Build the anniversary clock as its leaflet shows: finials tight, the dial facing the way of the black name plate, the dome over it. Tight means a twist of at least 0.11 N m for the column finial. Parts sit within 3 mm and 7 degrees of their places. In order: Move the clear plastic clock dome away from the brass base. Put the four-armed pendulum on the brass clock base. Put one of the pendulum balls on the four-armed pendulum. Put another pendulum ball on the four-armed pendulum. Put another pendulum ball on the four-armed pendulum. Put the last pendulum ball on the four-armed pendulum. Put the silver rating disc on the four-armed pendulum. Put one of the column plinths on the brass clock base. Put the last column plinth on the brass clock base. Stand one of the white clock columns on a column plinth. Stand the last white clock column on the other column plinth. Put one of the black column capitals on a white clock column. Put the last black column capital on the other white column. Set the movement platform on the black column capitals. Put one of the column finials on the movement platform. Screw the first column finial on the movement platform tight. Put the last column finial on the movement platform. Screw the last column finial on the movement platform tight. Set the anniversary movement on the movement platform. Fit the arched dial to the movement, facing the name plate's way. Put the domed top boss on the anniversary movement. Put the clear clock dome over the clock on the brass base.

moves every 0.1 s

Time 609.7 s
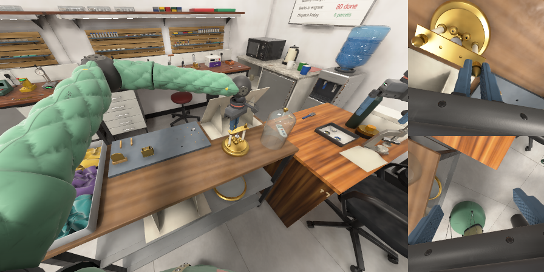C541 R662572354500600501588500453110e692549235 L536609387500600500422500438014e412535367 E504541

L495502503
L495503503500499500500
L497503502
L498503500
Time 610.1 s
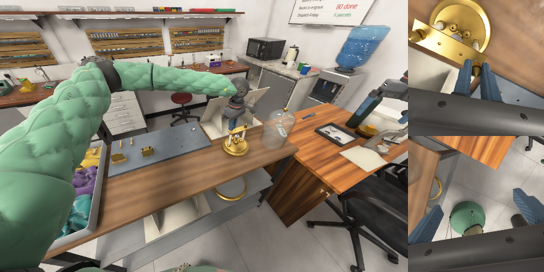C541 R662572354500600501588500453110e692549235 L535611389500600500422500437014e412536367 E504541

L499503499
L499503499
L499504499
L499505499
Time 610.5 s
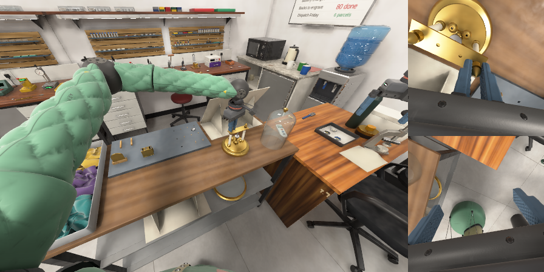C541 R662572354500600501588500453110e692549235 L535613389500600500422500437014e412537367 E504541

L499506499
hold
hold
hold
L498500499500515500500
